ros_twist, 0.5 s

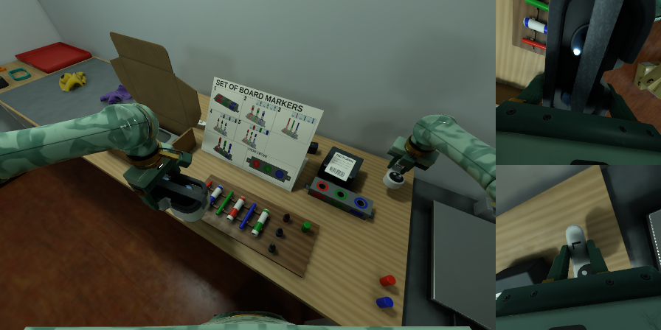R 568 -523 87, 18 -17 -97, -67 -75 1, 30. L 412 212 187, -2 0 -100, -93 38 1, 88. Base. Head 0 50. Camera 131 0 625, 64 0 -77, 0 -100 0

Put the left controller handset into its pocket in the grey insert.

right_twist: {linear: {x: -0.071, y: 0.137, z: 0.110}, angular: {x: 0.03, y: 0.13, z: 0.79}}
right_gripper: {position: 0.020}
left_twist: {linear: {x: 0.208, y: -0.127, z: -0.008}, angular: {x: 0.00, y: 0.00, z: 0.00}}
left_gripper: {position: 0.078}
cmd_vel: {linear: {x: 0.000, y: 0.000}, angular: {z: 0.000}}
head: {pan: 0.00, tilt: 0.00}
